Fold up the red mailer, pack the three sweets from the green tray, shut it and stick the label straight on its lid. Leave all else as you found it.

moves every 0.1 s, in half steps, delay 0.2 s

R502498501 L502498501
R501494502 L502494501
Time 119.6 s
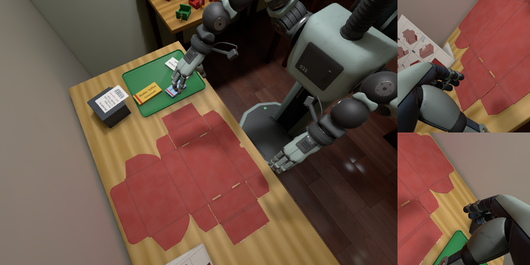C566 R492633353499600500418500443081t513490603i518589604m503590605r489590602e538578430 L562647296501600500582499557080t513510603i518411604m503411605r489410602e643584287

R501480502e499484496 L501482502e498482499
R502464501e499466498 L501464502e496466499
R502452501e501456498 L502452501e498456501
R503450503e501456496 L502450501e501456502
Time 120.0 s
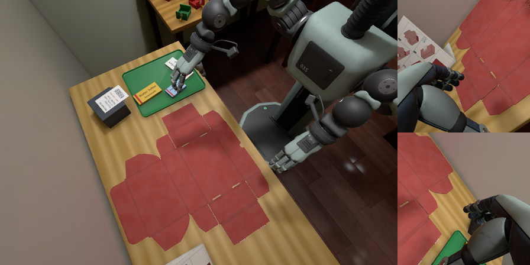C566 R492628353499600500418500443081t513490603i518589604m503590605r489590602e538574430 L562643296501600500582499557080t513510603i518411604m503411605r489410602e643580287

R502452501e499458496 L501452502e498458501
R502458501e499460496 L501456502e498460499
R501462502e497462497 L501462502e498460499
R501470502e493464498 L502472501e494464495
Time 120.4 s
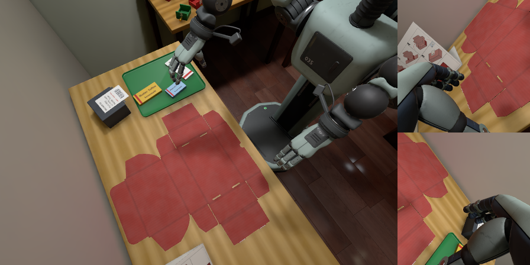C566 R492618353499600500418500443081t513490603i518589604m503590605r489590602e538565430 L562632296501600500582499557080t513510603i518411604m503411605r489410602e643571287

Re493480498 L502486501
hold
hold
hold
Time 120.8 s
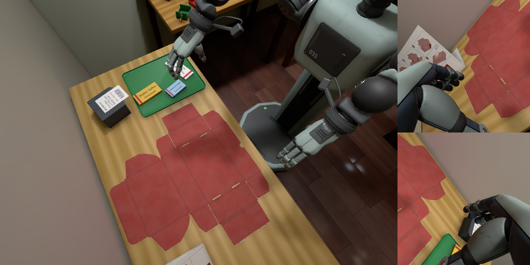C566 R492615353499600500418500443081t513490603i518589604m503590605r489590602e538560430 L562629296501600500582499557080t513510603i518411604m503411605r489410602e643565287

hold
B500501500
B501509500
B502523500
B503537501
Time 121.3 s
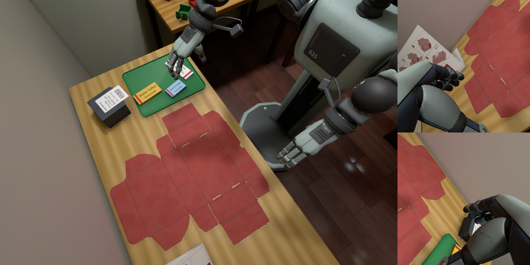C566 R492615353500600500418500443081t513490603i518589604m503590605r489590602e538560429 L562629296501600500582499557080t513510603i518411604m503411605r489410602e643566286

B504544501
B504543501
L502498501 B504534501
B502518501
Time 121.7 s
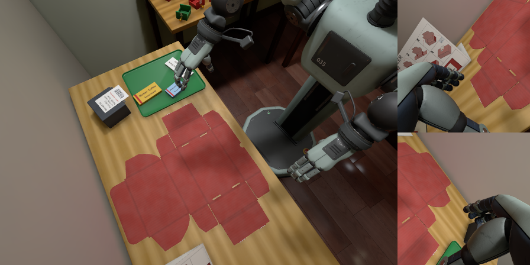C566 R501614338499600500418500443081t513490603i518589604m503590605r489590602e547560413 L571629281501600501582499557080t513510603i518411604m503411605r489410602e652566270

hold
hold
hold
hold
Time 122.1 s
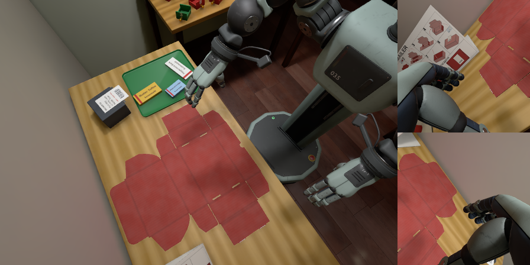C566 R504614331499600501418500443081t513490603i518589604m503590605r489590602e549560410 L575629274501600501582499557080t513510603i518411604m503411605r489410602e654565267

hold
hold
hold
hold
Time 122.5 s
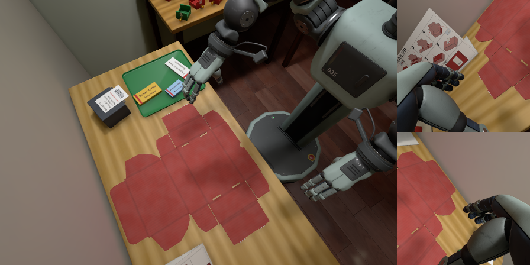C566 R504614332499600500418500443081t513490603i518589604m503590605r489590602e549560410 L574629276501600500582499557080t513510603i518411604m503411605r489410602e654566267

hold
R501502502501498502500 L501502504501502502500
R500516492502488506500 L498516513500510506500t500497501i500503501m500504500r500504500
R500534485502478512500 L493530525499520511500t500493501i500507501m500507500r500507500
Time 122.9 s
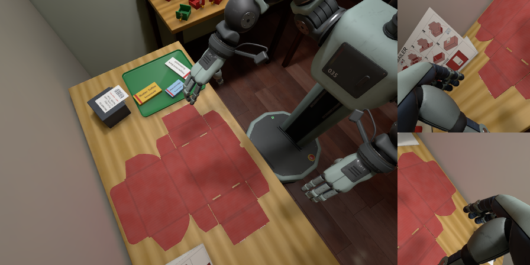C566 R503615332499600500418500443081t513490603i518589604m503590605r489590602e549560410 L574629276501600500582499557080t513510603i518411604m503411605r489410602e655566267

R497546482503472516500 L490540534498526515500t500490501i500510501m500510500r500510500
R495548483501470516500 L488544537499530519500t500489500i500511500m500511500r500511500
R495548483501470516500 L488544537499530519500t500489500i500510500m500511500r500511500
R495548483503470518500 L488546537498530520500t500496500i500502500m500501500r500506500
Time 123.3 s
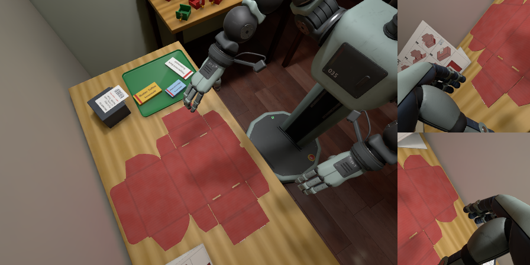C566 R502622329490599501429494430081t513490603i518589604m503590605r489590602e545563410 L572636282492600500590507544070t513502605i518420606m503419605r490418602e655572262

R495548483503470518500 L488546537498530520500t501482499i500510500m500506499r500505500
R495548483501470516500 L488546537499530517500t500497500i500502500m500502500r500501500
R495548483501470516500 L488546537499530517500t500495500i500502500r500502500
R495548483503470518500 L489548539499530519500t499505500i500499500m500502501
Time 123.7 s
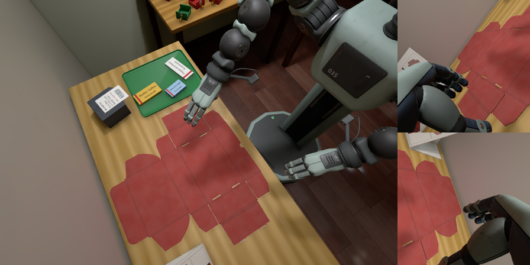C566 R500633325477597500448488415081t513490603i518589604m503590605r489590602e540568410 L568646290478598503595521522049t513489605i518429606m503426605r490427602e655582255

R495550483503470518500 L488548537499530519500m500502500
R495548483503470518500 L490548534499530517500r500501500
R493548485503470516500e473538494 L490548534499530517500e504586478
R493548483501468516500 L488548537497532518500e497584484
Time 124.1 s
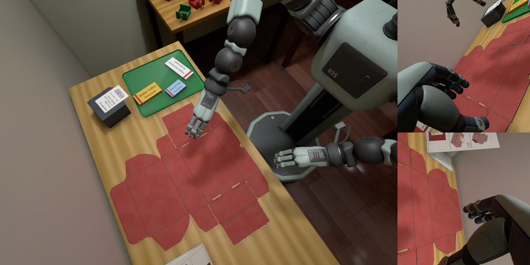C566 R498644320465594496471485406081t513490603i518589604m503590605r489590602e536574408 L565657298467594510594533500050t512491605i518429606m504429605r490428602e655598248

R493550483501468518500 L486546538498532520500
R493550485503470518500 L486546538498530520500
R495548485503470518500 L488548535498530520500
R495548483503470516500 L488546535499530519500
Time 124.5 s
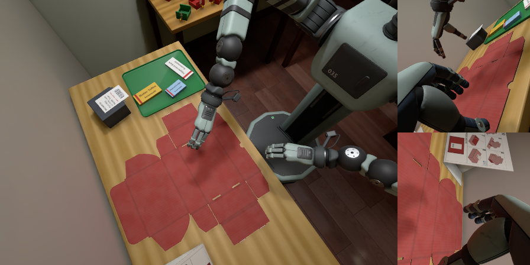C566 R496655316455588488496485401081t513490603i518589604m503590605r489590602e531582406 L562667306458589518586546479050t512492604i518429606m504429605r490429602e653614246

R493550483503470516500 L489540533499528517500
R493550483501468518500 L492532528498522513500
R493548485501468518500 L497518518498512507500
R493546485503470518500 L500504506501504502500
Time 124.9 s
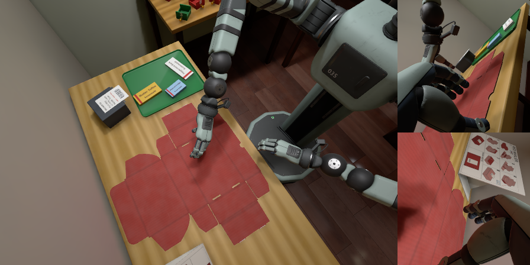C566 R494664312449584481517488402081t513490603i518589604m503590605r489590602e528587403 L559675313451583526575555463050t512492604i518429606m504429605r490429602e649621246

R495542485503474516500
R497536489502478512500 L502498501
R498520494500486506500
hold
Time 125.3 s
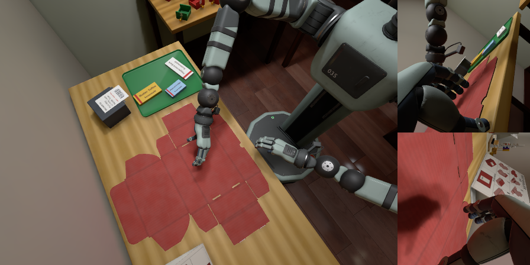C566 R492676308443577469542494409081t513490603i518589604m503590605r489590602e525596396 L559678315450582529571557459050t512492604i518429606m504429605r490429602e647623247

hold
R501498502
hold
hold
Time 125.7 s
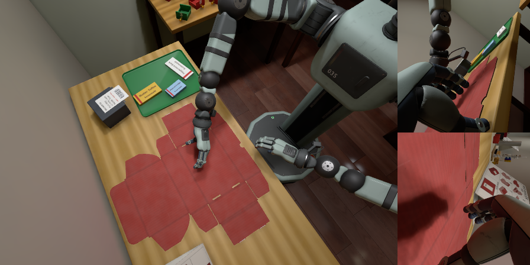C566 R492677307443576467546495411081t513490603i518589604m503590605r489590602e525597396 L559677315450582529571557459050t512492604i518429606m504429605r490429602e647623247

R501516502 L498524501
R501532502 L498546501
R501534502 L494552500
R502528501 L491544498
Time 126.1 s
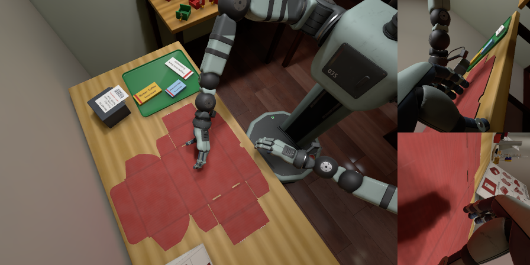C566 R492681307444576467545495411081t513490603i518589604m503590605r489590602e525600395 L558683315451582529571557459050t512492604i518429606m504429605r490429602e645626247

R502524501 L496526499
R502520501
R503512503 L502500501
hold
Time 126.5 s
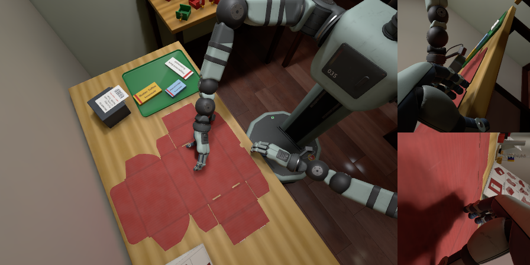C566 R492686307443575467545495411081t511489603i518589604m503590605r489590602e524603393 L557689315450582529571557459050t512492604i518429606m504429605r490429602e643630248

Rt504501501
hold
R503504503t505501501e497510503
R517504509
R536504514t506502501i502500500
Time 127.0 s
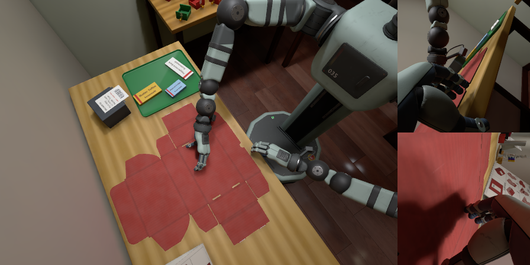C566 R492686307443575467545495411081t510489603i517589604m503590605r489590602e524604394 L557689315450582529571557459050t512492604i518429606m504429605r490429602e643630248

R549504519t507502501
R554504519t508502501
R556504521t508502501
R554504519t509501501i502500500
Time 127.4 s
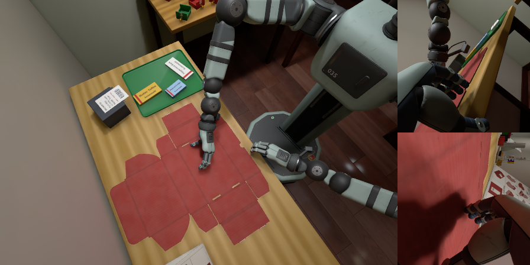C566 R497687309443575467545495411081t509489603i517589604m503590605r489590602e524602396 L557689315450582529571557459050t512492604i518429606m504429605r490429602e643630248

R547506517t510501501i502500500
R543506516
R529506512t510502501
Rt510502501
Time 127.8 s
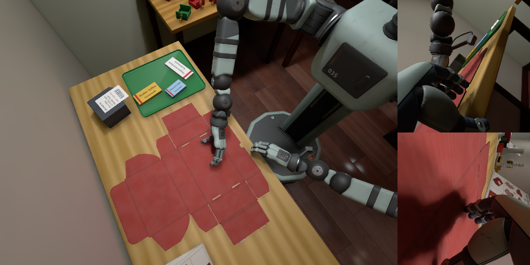C566 R508687312443575467545495411081t510489603i517589604m503590605r489590602e524599398 L557689315450582529571557459050t512492604i518429606m504429605r490429602e643630248

Rt511502501
Rt511503501
R506504505501500498500 Lt500502500i500498500m500498500r500498500
R504494505505502490500t512503501e501496504 L497498503499490496500e499510502
R503486503507504483500 L491498505498478494500
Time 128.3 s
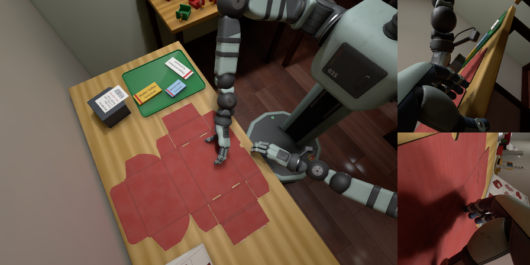C566 R510686313443575467546496411081t511489603i518589604m503590605r489590602e524599398 L557689315450582529571557459050t512492604i518429606m504429605r490429602e643630248

R499486502510504476500 L489498505498472494500t500504500i500497500m500496500r500497500
R496490501512506471500i499500500 L489498505500472492500t500502500i500498500m500498500r500498500
R494492500516508470500 L487498506500472492500t500505500i500495500m500495500r500495500
R493492498516508470500t498500500 L487498506498472494500t500502500i500498500m500499500r500498500
